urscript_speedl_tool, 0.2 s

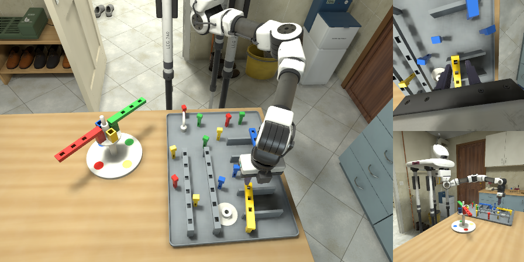R 207 660 356, 5 100 7, 99 -6 8, 33. Base. Camera 761, 4 78 63, 100 -5 0

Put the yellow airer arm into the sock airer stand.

speedl(in_tool([0.016, -0.021, 0.040, 0.00, 0.02, 0.01]), a=5)
rq_move(179)
set_base([0.000, 0.000, 0.00])
